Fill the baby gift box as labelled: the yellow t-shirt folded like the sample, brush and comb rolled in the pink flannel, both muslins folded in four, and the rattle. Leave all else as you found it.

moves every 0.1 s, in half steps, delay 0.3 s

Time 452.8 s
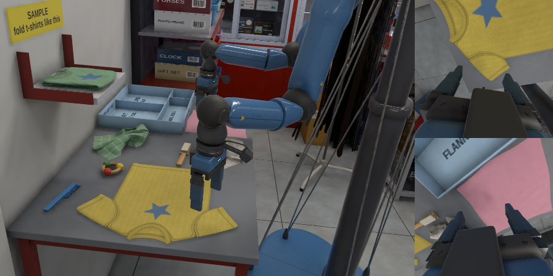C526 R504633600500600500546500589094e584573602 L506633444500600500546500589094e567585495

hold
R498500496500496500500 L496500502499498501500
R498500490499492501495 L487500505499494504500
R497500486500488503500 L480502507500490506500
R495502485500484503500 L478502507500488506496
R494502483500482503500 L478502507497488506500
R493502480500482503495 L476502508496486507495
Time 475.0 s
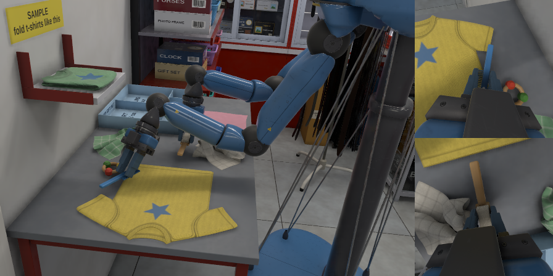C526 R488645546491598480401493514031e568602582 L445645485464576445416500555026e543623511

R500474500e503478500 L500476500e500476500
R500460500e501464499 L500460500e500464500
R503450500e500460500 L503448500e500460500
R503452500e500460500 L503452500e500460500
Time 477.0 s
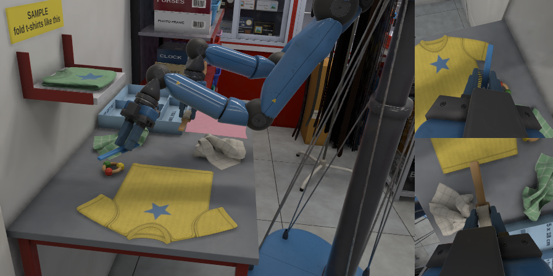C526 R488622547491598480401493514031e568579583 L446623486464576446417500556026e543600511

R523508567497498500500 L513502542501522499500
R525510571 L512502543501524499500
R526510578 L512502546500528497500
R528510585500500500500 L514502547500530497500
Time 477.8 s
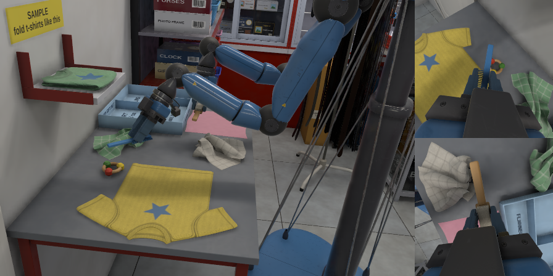C526 R498626578490597477401492513031e579592597 L451624504449577462443502582026e554605513

R531512596499500499500 L518504557503534497500
R531510596497498500500 L518504560503534497500
R531510596 L518502560500536497500
R533512595 L521502560500536497500
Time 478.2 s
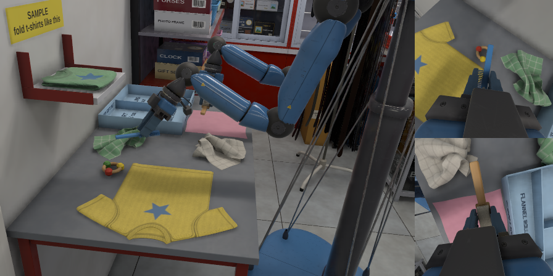C526 R505628599489596476401492512031e586597606 L454625517443579477466503594026e560607513

R531512593499500499500 L521504560503536497500
R530510592497500500500 L521504560503536497500
R528510588 L524504560500534497500
R528510585500498500500 L524504560500534497500
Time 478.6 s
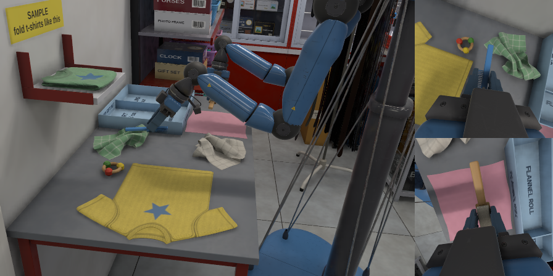C526 R512631620489596474401492511031e591599614 L459625530440580493493503600026e565608513

R527510581500498500500 L525504558501534499500
R525508574497500500500 L525504555503532497500
R523506570 L527504554503530497500
R520506564 L525504553501530499500
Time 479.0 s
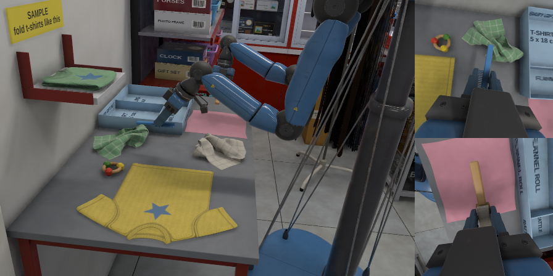C526 R519634642489595472401492511031e594599623 L465627545443581511523502597026e568608513

R517506556 L527506551501528499500
R516506547500498500500 L528506547501526499500
R515504540 L529506545503526500500
R510502531499500501500 L533504547503528500500
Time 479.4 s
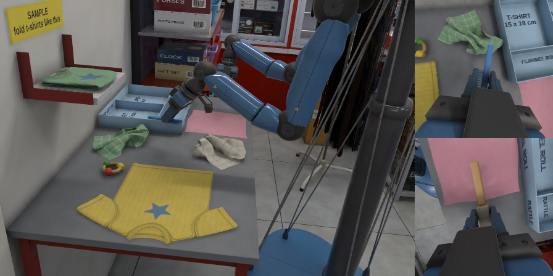C526 R523635655489595471401492511031e595598628 L470627556447582523542501591026e570608513

L538504548503530500500
R503500503 L542506549503530500500
L545506549503530500500
L548506552503532500500
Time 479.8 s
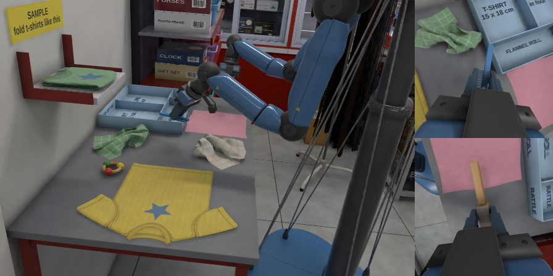C526 R526636663488595470401491510031e595596633 L478629568455581536562500578026e572609513

L551506551503534500500
L552508550504536501500
L553508548504536501500
L555508547504534501500
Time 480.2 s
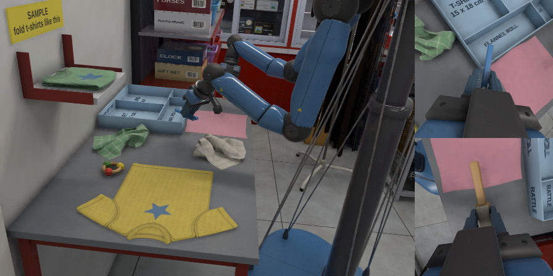C526 R526636663488595470401491510031e595597633 L487630578464581546577499563026e574609513

L555508547503534503500
L553510546503534503500
L553510543504532501500
L552508541504530501500
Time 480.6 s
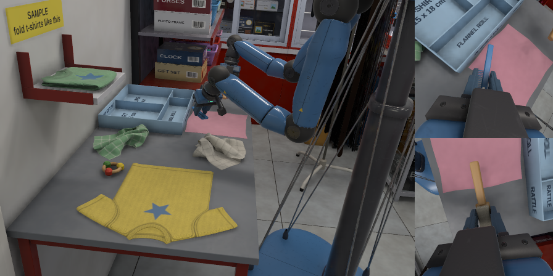C526 R526636663488595470401491510031e595597633 L499632589477579557592498540026e576609512

L550508537503530500500
L545510533503528500500
L540510531503524503500
L537510528503520503500
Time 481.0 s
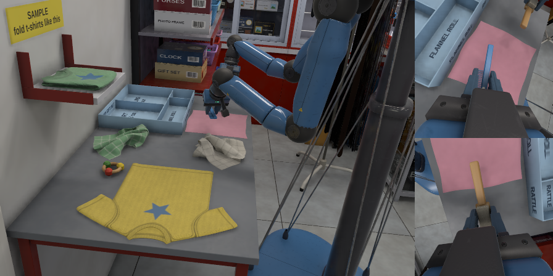C526 R526636663488595470401491510031e595597633 L511635598490577563599499517026e577609513

L534512525503516500500
L528512520503514500500
L521512516501510501500
L513512512500506500500
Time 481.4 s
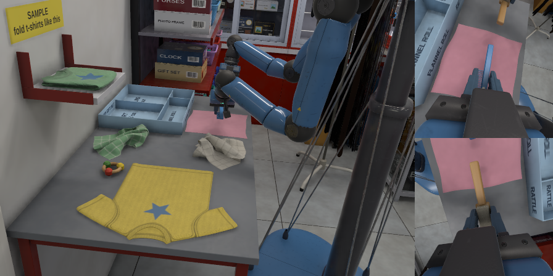C526 R526636663488595470401491510031e595597633 L520637605500576565600500499026e577609513

L509516508
L506518505
L507520504
R500498500 L507522504
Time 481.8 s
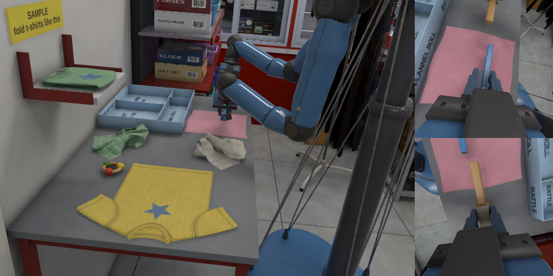C526 R526636663488595470401491510031e595597633 L524640608505576565600500492026e577609514

L504524504
L503524503
R500500500 L503522503
L503520503
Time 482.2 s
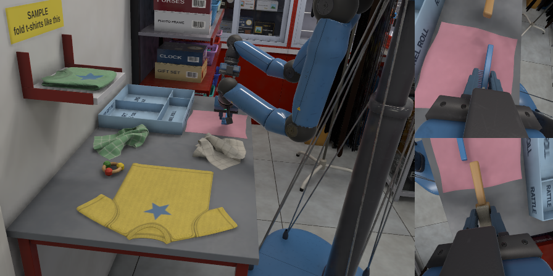C526 R526636663488595470401491510031e595597633 L525645609505576565600500492026e578609514

L503514503
L503510503
hold
hold
